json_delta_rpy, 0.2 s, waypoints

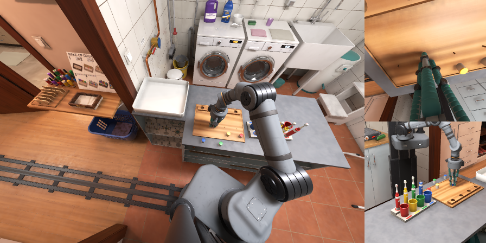R 488 268 28, 0 -1 -100, 84 -55 0, 24. Base. Camera -5 208 839, 41 29 -87, 57 -82 0

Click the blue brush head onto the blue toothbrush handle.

{"arm": {"position": {"x": -0.5, "y": -0.1, "z": -3.6}, "rotation": {"roll": 0.2, "pitch": -0.2, "yaw": 0.0}}, "base": {"forward": 0.0, "left": -0.1, "turn_left": 0.0}}
